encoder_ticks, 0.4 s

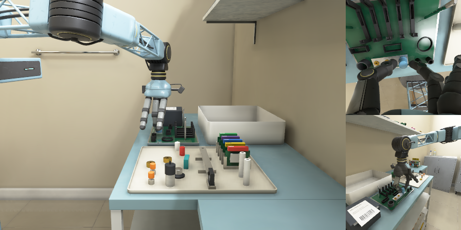R joints 27 89 79 107 87 -82 -7, 643 241 60, 0 -4 -100, -5 -100 4, 30, tips 0 -28 176, 30 124 157, 0 25 178, -30 124 157. Torso joints 602. Camera 830 -856 321, -12 97 -20, 99 12 0
2353,3063,2952,3266,3042,1115,1972,30,0,-28,176,30,124,157,0,25,178,-30,124,157,602

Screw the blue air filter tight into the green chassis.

2353,3055,2947,3272,3039,1124,1742,30,0,-28,176,30,124,158,0,25,178,-30,124,158,602
